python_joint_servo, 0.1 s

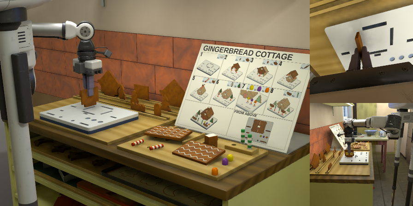R joints -73 107 84 122 72 86 -39, 633 66 943, 0 0 -100, -18 -98 0, 6. Torso joints 589. Base. Camera -681 -1102 1360, 80 54 -26, 55 -83 -2
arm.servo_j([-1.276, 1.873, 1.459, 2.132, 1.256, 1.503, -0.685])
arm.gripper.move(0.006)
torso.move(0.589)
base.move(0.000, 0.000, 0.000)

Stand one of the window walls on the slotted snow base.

arm.servo_j([-1.285, 1.869, 1.462, 2.144, 1.262, 1.499, -0.686])
arm.gripper.move(0.000)
